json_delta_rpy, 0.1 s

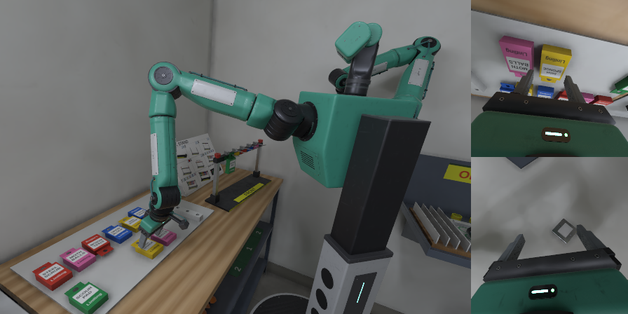R 361 -284 552, 25 -78 -57, 25 63 -74, 110. L 96 689 61, 25 29 -92, -78 62 -2, 64. Base. Camera -608 604 608, 91 -27 -31, -25 -96 9

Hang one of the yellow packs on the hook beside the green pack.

{"right": {"position": {"x": 0.4, "y": -0.2, "z": -0.2}}, "left": {"rotation": {"roll": 0.2, "pitch": 0.1, "yaw": -0.1}}}
